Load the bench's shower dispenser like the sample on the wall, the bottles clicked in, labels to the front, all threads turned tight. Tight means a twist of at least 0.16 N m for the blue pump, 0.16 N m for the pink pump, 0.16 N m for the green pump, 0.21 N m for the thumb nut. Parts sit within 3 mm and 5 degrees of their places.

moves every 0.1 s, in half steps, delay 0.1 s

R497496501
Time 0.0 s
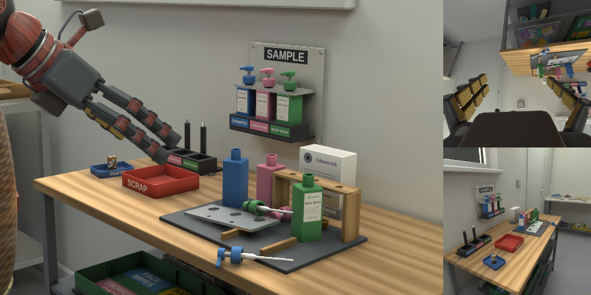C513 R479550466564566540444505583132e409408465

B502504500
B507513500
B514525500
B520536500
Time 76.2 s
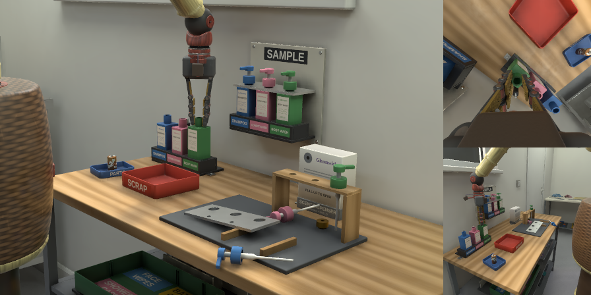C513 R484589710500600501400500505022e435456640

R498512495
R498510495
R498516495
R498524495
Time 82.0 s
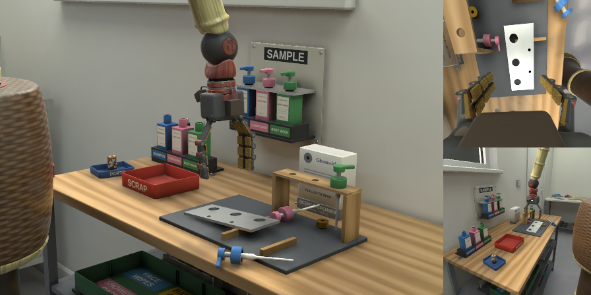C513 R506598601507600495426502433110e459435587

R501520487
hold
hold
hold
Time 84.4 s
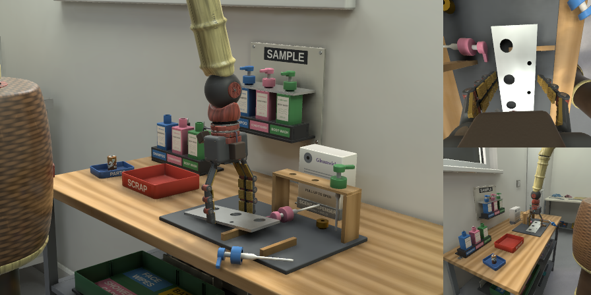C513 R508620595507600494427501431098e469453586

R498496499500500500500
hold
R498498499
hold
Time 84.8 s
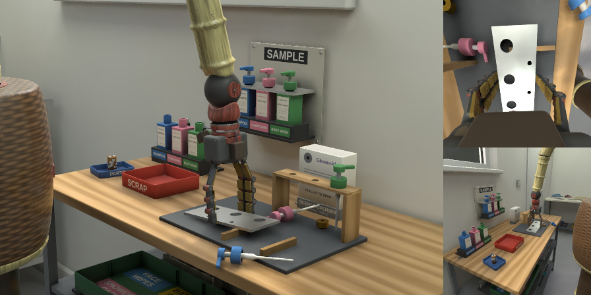C513 R508620595507600494427501431088e469453586

hold
hold
hold
hold
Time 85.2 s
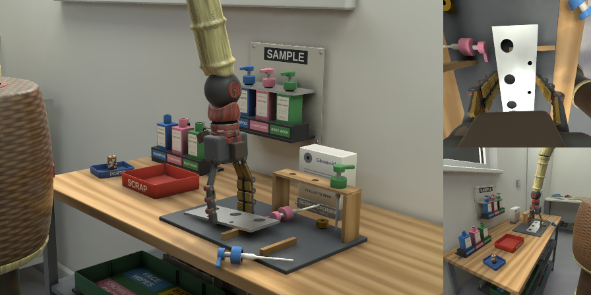C513 R508620595507600494427501431087e469453586

R497494497
R497478497
R500458500
R500448500
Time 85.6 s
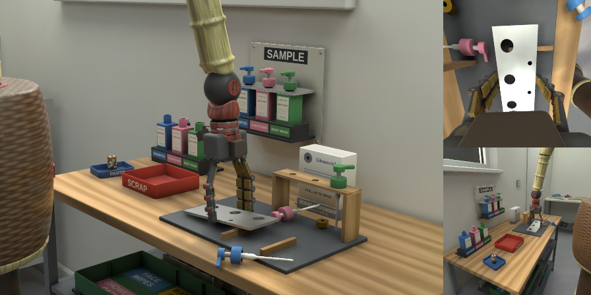C513 R508617594507600494427501431087e468452586

R498452499
R498468499
hold
hold
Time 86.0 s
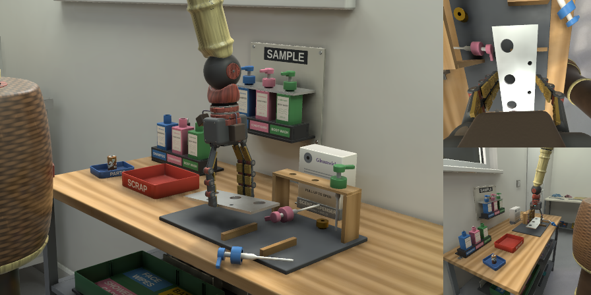C513 R508609594507600494427501431087e465444585

hold
R481482509498486504500
R462466519497470507500
R445454534494456508500
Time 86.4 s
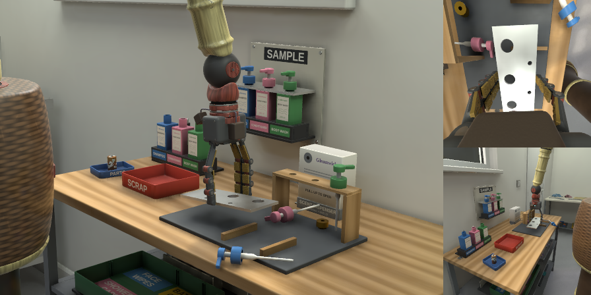C513 R504607597505600493435498424087e463441587

R435448547493444512500
R436448560492436514500
R445454570495432513500
R453460576497430514500
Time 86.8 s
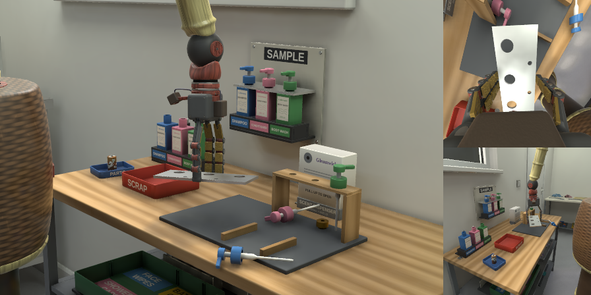C513 R491597609501599489477489403087e453433596

R459462578497430514500
R464464582499432513500
R466466588500432511500
R468468588502430510500
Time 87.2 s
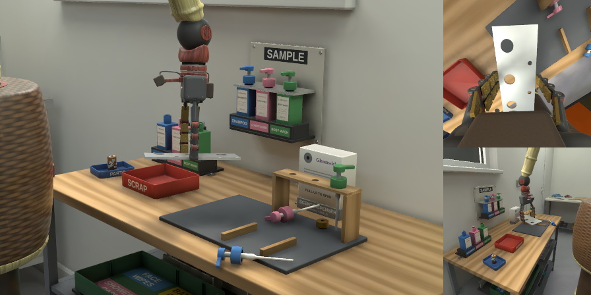C513 R484591625499599486524487404087e446430604

R471468592502430510500
R472468594502430510500
R473470597502432510500
R477472599502434510500
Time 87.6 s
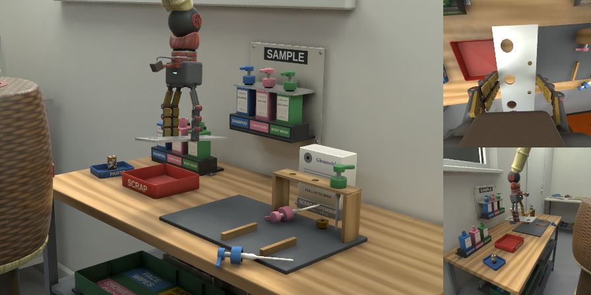C513 R476584649499599486575491434087e436428616

R479476597505434509500
R481478598505436509500
R485476600506436507500
R487480601506438507500
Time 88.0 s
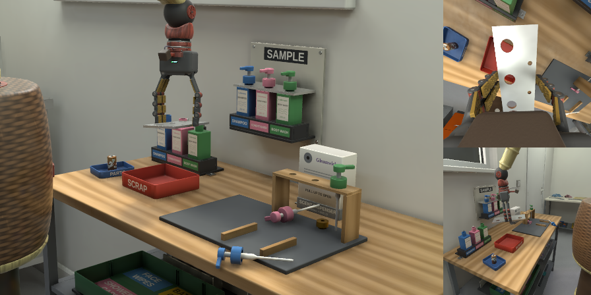C513 R472580671500599487598498478087e430431625

R489480599508438508500
R492484598508436506500
R496486600509436504500
R499488601509438504500
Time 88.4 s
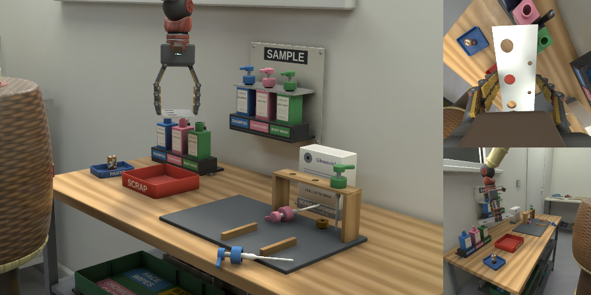C513 R470577693500600492596502527087e427437633

R504492599512442503500
R513496600513450501500
R519502596511462500500
R520514588507472499500
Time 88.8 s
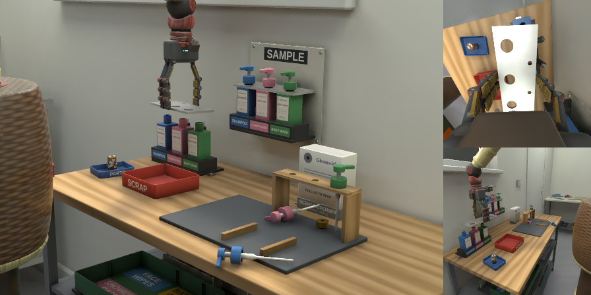C513 R472577713500600497581502558087e427445639

R517526574506480500500
R511534546504488500500
R507534516
R501518498
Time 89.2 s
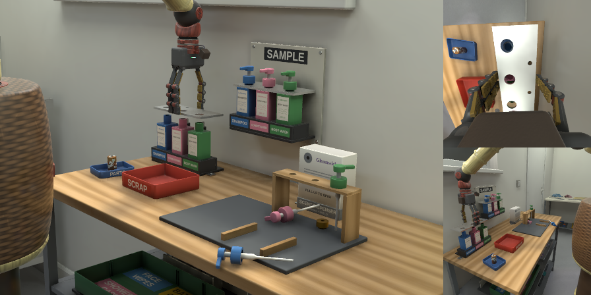C513 R475585728500600500572500569087e429463647

R500500494
R500492496503500499500
R500496496
hold
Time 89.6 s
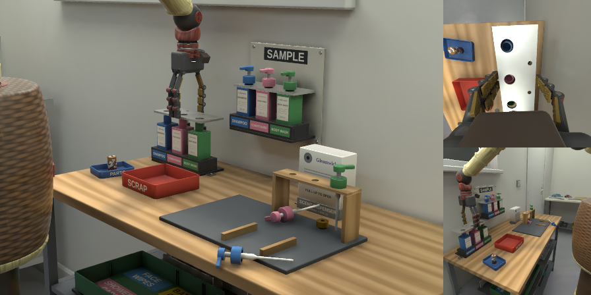C513 R475586728500600501572499569087e429463647

hold
R498498495
R498502490499500502500
R496504490
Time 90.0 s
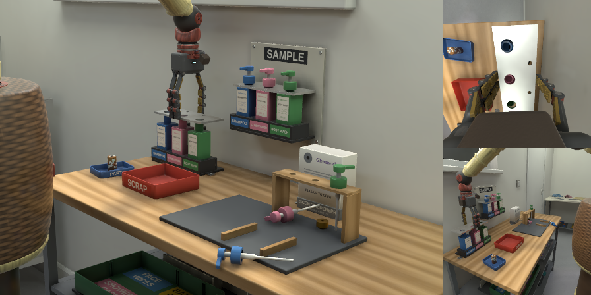C513 R475586728500600501572499569087e429463647

R499504493
R500504496
R499506497
R497506497
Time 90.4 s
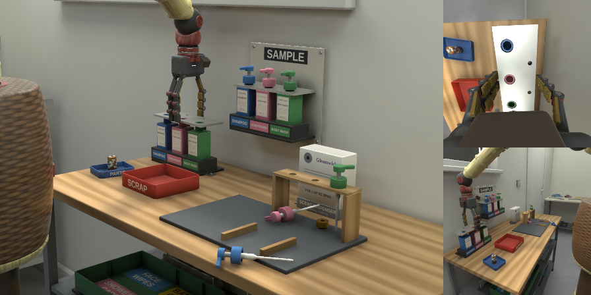C513 R475589727499600500572500569087e430465648

R497506497
R500504496
R500504496
R500504496
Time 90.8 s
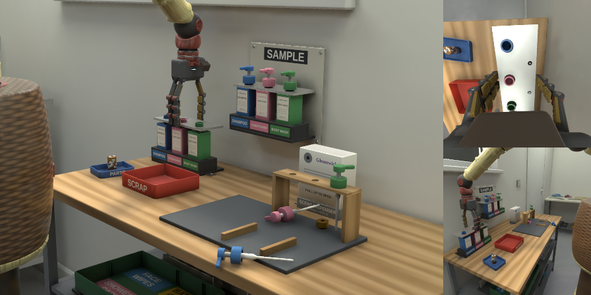C513 R475592727500600501572500569087e430467648

R498506495
R497506497
R497506497
R497504497500500500500
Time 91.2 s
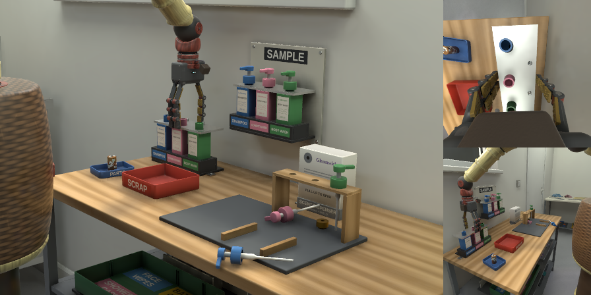C513 R475593727500600500572500569087e430468648

R499494497
hold
hold
R498494495
